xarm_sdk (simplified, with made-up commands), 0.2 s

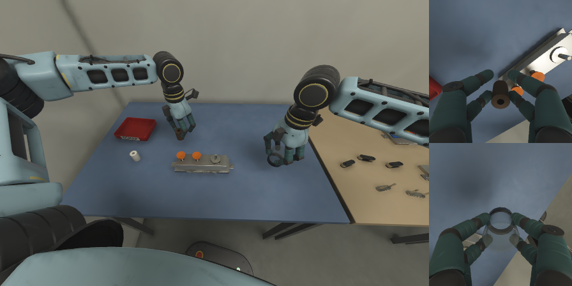R 432 -99 158, 0 0 -100, -79 -62 0, 27, tips 19 -21 130, 19 22 130, -19 21 130, -19 -20 130. L 470 241 141, 0 -2 -100, -46 -89 1, 19, tips 19 18 131, 19 -18 131, -19 -20 132, -19 20 132. Base. Camera 128 22 522, 62 17 -77, 27 -96 0
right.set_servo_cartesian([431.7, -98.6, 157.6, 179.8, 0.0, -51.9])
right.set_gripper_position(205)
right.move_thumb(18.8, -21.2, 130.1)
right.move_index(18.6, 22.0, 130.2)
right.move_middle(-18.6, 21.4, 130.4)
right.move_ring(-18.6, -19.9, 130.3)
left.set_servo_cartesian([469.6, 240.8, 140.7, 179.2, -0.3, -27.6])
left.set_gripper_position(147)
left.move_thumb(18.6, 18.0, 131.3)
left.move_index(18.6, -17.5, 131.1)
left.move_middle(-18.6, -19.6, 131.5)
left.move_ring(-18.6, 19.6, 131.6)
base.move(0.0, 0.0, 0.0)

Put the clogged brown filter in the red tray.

right.set_servo_cartesian([431.8, -98.9, 157.6, 179.8, 0.0, -51.9])
right.set_gripper_position(89)
right.move_thumb(17.5, -4.3, 123.9)
right.move_index(20.6, -4.2, 118.6)
right.move_middle(-16.6, -4.9, 118.8)
right.move_ring(-16.6, 5.3, 119.3)
left.set_servo_cartesian([480.8, 322.2, 131.9, 179.6, 0.0, -27.6])
left.set_gripper_position(146)
left.move_thumb(18.6, 17.7, 131.5)
left.move_index(18.6, -17.9, 131.2)
left.move_middle(-18.6, -12.7, 129.6)
left.move_ring(-18.6, 12.7, 129.6)
